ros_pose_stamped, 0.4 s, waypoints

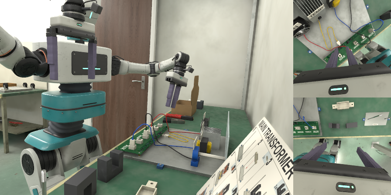R 304 -215 330, 0 0 -100, 0 -100 0, 128. L 388 330 175, -8 -26 -96, -29 -92 27, 32. Base. Camera 830 -628 364, -52 84 -15, 85 53 4
right_pose: {position: {x: 0.3044, y: -0.2147, z: 0.3303}, orientation: {x: 1.000, y: 0.000, z: 0.001, w: 0.000}}
right_gripper: {position: 0.1280}
left_pose: {position: {x: 0.3880, y: 0.3302, z: 0.1745}, orientation: {x: 0.980, y: -0.149, z: -0.018, w: 0.133}}
left_gripper: {position: 0.0317}
base: {forward: 0.0000, left: 0.0000, turn_left: 0.000}

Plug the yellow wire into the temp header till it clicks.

right_pose: {position: {x: 0.3044, y: -0.2148, z: 0.3302}, orientation: {x: 1.000, y: 0.000, z: 0.000, w: 0.000}}
left_pose: {position: {x: 0.4089, y: 0.3184, z: 0.1148}, orientation: {x: 0.982, y: 0.024, z: -0.183, w: 0.033}}
base: {forward: -0.0002, left: 0.0000, turn_left: 0.000}
